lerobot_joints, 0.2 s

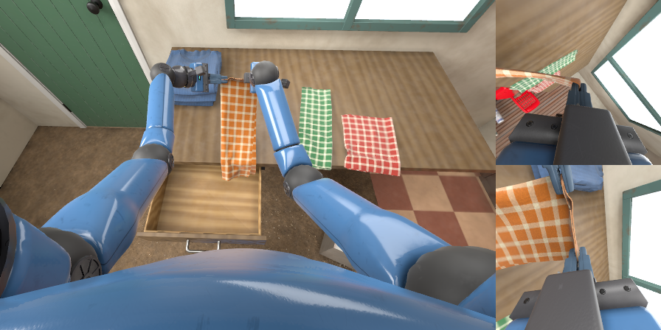R joints -20 38 75 -7 -66 -74, 766 8 1025, 71 14 -69, 69 1 72, 7. L joints 8 43 55 61 -74 54, 768 126 1021, 45 -79 -42, 69 1 72, 3. Torso joints 688. Base. Camera 95 3 1595, 47 2 -88, 4 -100 0
{"right_j1.pos": -20.1, "right_j2.pos": 38.2, "right_j3.pos": 74.6, "right_j4.pos": -7.0, "right_j5.pos": -66.5, "right_j6.pos": -73.9, "right_grip.pos": 8, "left_j1.pos": 8.3, "left_j2.pos": 42.9, "left_j3.pos": 54.6, "left_j4.pos": 61.2, "left_j5.pos": -74.2, "left_j6.pos": 53.5, "left_grip.pos": 3, "t1.pos": 687.8, "forward.pos": 0.0, "left.pos": 0.0, "turn_left.pos": 0.0}

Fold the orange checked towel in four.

{"right_j1.pos": -20.0, "right_j2.pos": 38.5, "right_j3.pos": 73.6, "right_j4.pos": -7.1, "right_j5.pos": -65.3, "right_j6.pos": -73.9, "right_grip.pos": 8, "left_j1.pos": 8.2, "left_j2.pos": 43.2, "left_j3.pos": 53.8, "left_j4.pos": 61.4, "left_j5.pos": -73.1, "left_j6.pos": 53.0, "left_grip.pos": 5, "t1.pos": 687.8, "forward.pos": -0.1, "left.pos": 0.0, "turn_left.pos": 0.0}
